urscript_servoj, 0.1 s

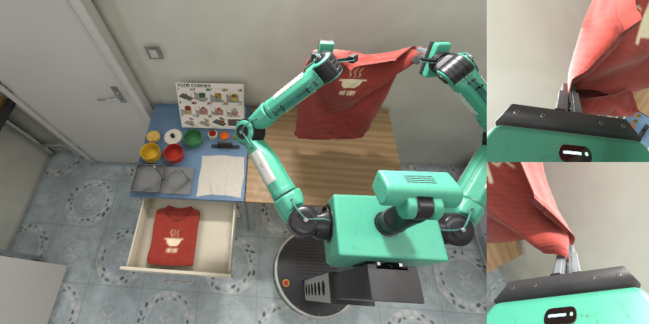R joints 106 36 -60 99 55 -90 -40, 681 -175 908, 90 6 -44, 44 3 90, 4. L joints 99 33 -48 99 49 -96 -46, 681 190 912, 90 -7 -44, -44 3 -90, 3. Torso joints 745. Base. Camera -167 405 1625, 45 7 -89, 6 -100 -5
servoj([1.8471, 0.6207, -1.0397, 1.7259, 0.9586, -1.5779, -0.6976]) # right
rq_move(245) # right
servoj([1.7202, 0.5715, -0.8370, 1.7268, 0.8595, -1.6772, -0.8027]) # left
rq_move(249) # left
set_torso([0.745])
set_base([0.000, 0.000, 0.0000])

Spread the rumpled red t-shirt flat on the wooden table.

servoj([1.8288, 0.6068, -1.0544, 1.6813, 0.9231, -1.5397, -0.7131]) # right
rq_move(255) # right
servoj([1.7046, 0.5626, -0.8529, 1.6818, 0.8256, -1.6344, -0.8198]) # left
rq_move(255) # left
set_base([0.000, 0.000, 0.0002])
